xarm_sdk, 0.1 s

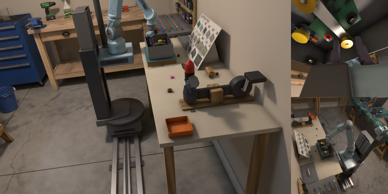R 349 -187 951, -1 -1 -100, -44 -90 1, 33. Base. Camera 226 -1924 1539, 1 85 -52, 99 -7 -11
arm.set_servo_cartesian([349.4, -187.0, 951.4, 179.4, 0.6, -26.1])
arm.set_gripper_position(385)
base.move(0.0, 0.0, 0.0)

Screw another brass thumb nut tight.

arm.set_servo_cartesian([342.9, -186.1, 951.4, 179.9, 0.6, 0.2])
